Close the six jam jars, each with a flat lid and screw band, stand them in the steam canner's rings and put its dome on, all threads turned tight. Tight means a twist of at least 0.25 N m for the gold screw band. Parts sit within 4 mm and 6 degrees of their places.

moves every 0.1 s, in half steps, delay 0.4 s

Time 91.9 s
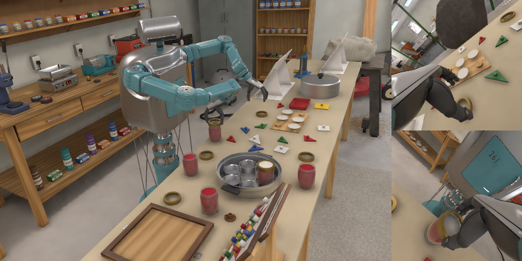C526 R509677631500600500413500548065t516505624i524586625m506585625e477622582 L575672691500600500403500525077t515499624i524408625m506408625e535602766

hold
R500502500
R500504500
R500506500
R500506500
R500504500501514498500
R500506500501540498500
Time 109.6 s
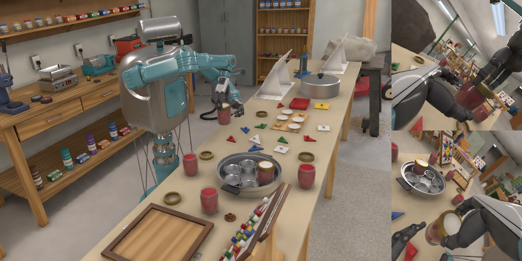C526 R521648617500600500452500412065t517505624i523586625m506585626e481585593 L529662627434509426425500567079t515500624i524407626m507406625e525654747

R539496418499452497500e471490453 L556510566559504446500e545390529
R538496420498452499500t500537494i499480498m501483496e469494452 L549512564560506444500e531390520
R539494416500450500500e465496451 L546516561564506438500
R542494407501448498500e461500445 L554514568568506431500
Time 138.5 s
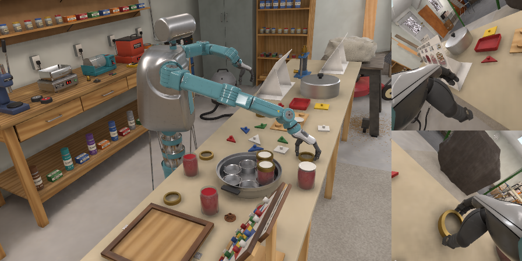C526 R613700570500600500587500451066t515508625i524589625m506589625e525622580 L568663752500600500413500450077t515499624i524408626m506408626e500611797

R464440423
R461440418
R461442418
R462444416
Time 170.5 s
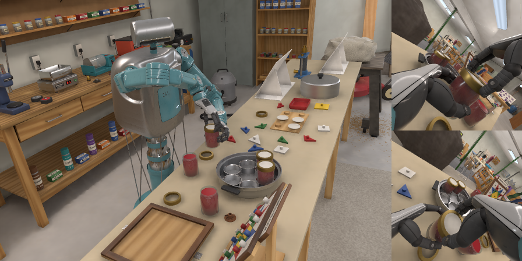C526 R504662586500600500554500416066t516507624i523588625m506588626e453584551 L504676587433509426426499567062t515492624i523414625m506414626e510665709

Lt500502500i500499500m500499500
Rt502537493 Lt500502500i500498500m500498500
Lt500503500i500497500m500497500
Rt498537493 Lt500508500i500492500m500492500
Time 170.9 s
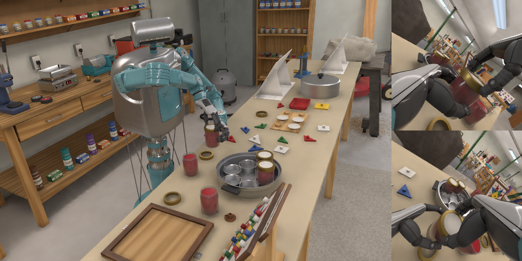C526 R504661586500600501554500416066t517507625i523588625m506588625e453584551 L504676587433509427426500568064t515492624i524413626m506413626e510665709

Lt500506500i500494500m500494500
Lt500503500i500498500m500497500
R499496502500498500500 Lm500501500
Rt499537493i500482499m501484497 L509498511
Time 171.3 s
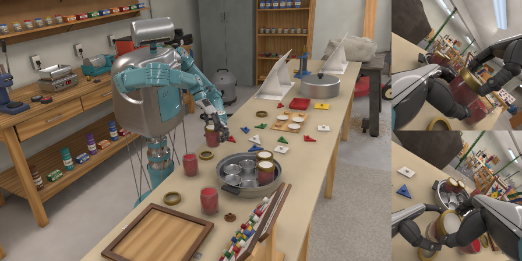C526 R504662586500600500554500416065t521507625i522588625m505587626e453584551 L504676587433509426426499567071t515496624i524410625m506410626e510665709

L522496528
R500498500 L537494543
L547494551
R504494489 L550494554503500499500
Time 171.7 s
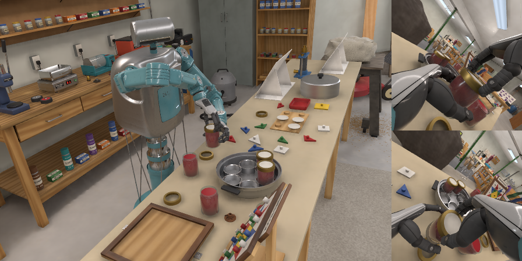C526 R504662586500600500554500416065t518507625i522588625m505587626e453584551 L504676587433509426426499567080t515500624i524406626m507405626e510665709

R514486471500498500500 L550492554504502495500
R523476447500496500500 L555490558512502487500
R531468430500494500500t500536493 L566490563526504477500e577408556
R537462417500492500500 L576488571536504467500e590374554
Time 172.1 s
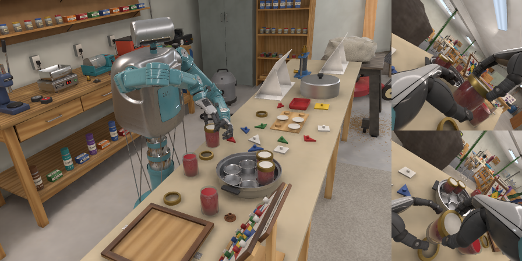C526 R504662586500600500555500416065t516507624i524588625m506588625e453584551 L511675594433509426426499567079t515500624i524406625m506406626e511664716

R539460412500492500500 L581488574539504464500e575364547
R539462410499492497500 L581488574539504462500e555370537
R539466410499492497500 L581488574539504462500e539384529
R541470410500492500500 L581490574540506460500e523402526
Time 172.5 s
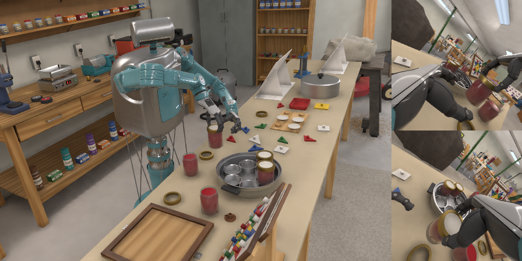C526 R508658576500600501557501418065t516507624i524588625m506588625e447583546 L523674607434523429427500568079t515500624i524406626m506406626e520654727

R542474408500492500500 L579490574540506460500e512422523
R542478407499492497500 L577490573540504460500e507434519
R541486406499492497500 L577492573540504460500e504446514
R542492407499492497500 L578492571540504460500e501454511
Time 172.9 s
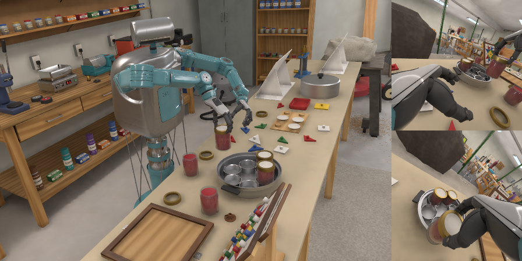C526 R516651558500600500561500421065t514508624i524588625m506588625e439583542 L540673623443558441428500569079t515500624i524406626m506406626e532627735

R542494407498492499500t503536493 L576492571540504460500e499462508
R541496410498494499500 L574494570537504462500e501470504
R539498416499494497500 L571496567535504463500
R535496431499494497500 L558496554529504467500
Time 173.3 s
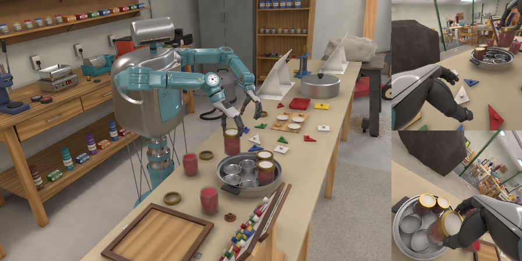C526 R525647538500600501566501425065t514508624i524588625m506588625e438585541 L558673639463585463430500572079t515500624i524406626m506406626e534613739

R525496449 L542496541522504476500
R513496473500498500500 L526498525513502485500
R507498492500498500500 L512500510506500494500
Rt504536493i498482499
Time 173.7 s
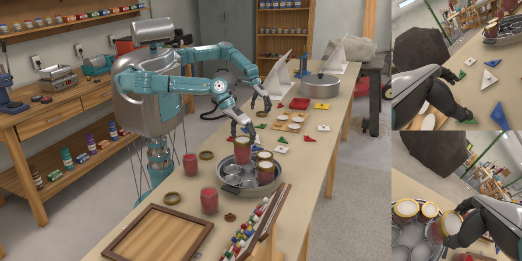C526 R533647519500600500569501428065t514508624i524588625m506588625e443590542 L574672654488599489432500574079t515500624i524406626m506406626e534607741

L498500499
hold
hold
R501514503
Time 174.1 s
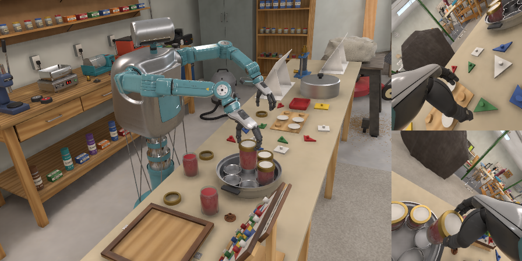C526 R537647511499600500571501430065t514508624i524588625m506588625e448593545 L581672661500600500433500575079t515500624i524406626m506406626e534605742

R503532505499500497500
R503544505e503514499
R501542503e506514500
R501544504500500500500e506516502
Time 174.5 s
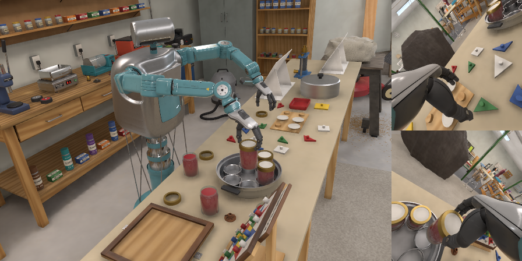C526 R537647512500600500571500430066t515508624i524588625m506588625e448593545 L581672661500600500433500575079t515500624i524406626m506406626e534605742

R499546504
R501544503
R500544500
R500538500
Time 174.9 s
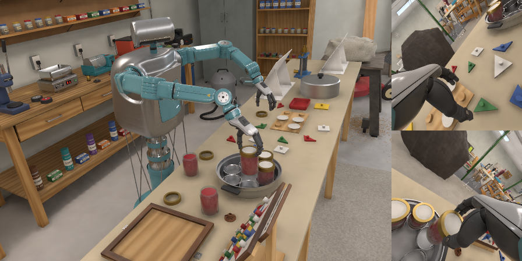C526 R537656512500600500571500430066t515508624i524588625m506588625e449597544 L581672660500600500433500575079t515500624i524406626m506406626e533605742

R500532500
R500518500
hold
hold
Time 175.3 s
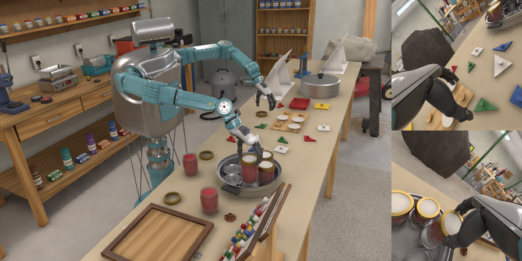C526 R537665513500600500571500430066t515508624i524588625m506588625e450601545 L581672660500600500433500575079t515500624i524406626m506406626e534605742

hold
hold
R500498500
R500502500
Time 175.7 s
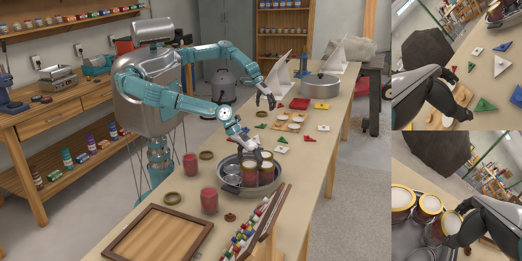C526 R537670513500600500571500430066t515508624i524588625m506588625e450603545 L581672660500600500433500575079t515500624i524406626m506406626e533605742

R500508500
R500508500
R500508500
R500506500
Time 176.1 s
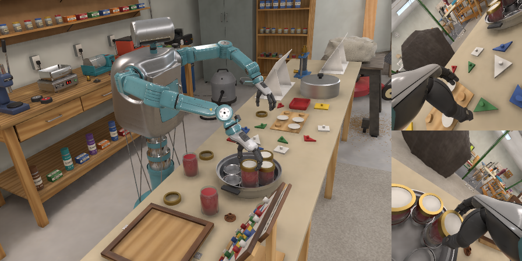C526 R537670512500600500571500430066t515508624i524588625m506588625e451604545 L581672660500600500433500575079t515500624i524406626m506406626e533605742

R499506502
R500506500
R500508500
R500508500
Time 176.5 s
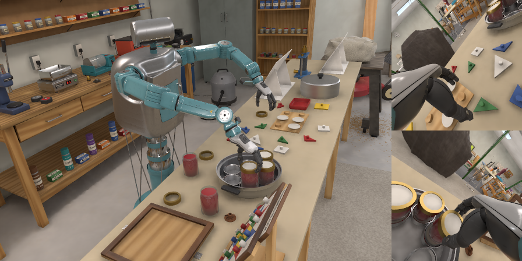C526 R537673512500600500571500430066t515507624i524588625m506588625e451605545 L581672660500600500433500575079t515500624i524406626m506406626e533605742

R499508502
R500508500
R500506500
R500504500500500500500
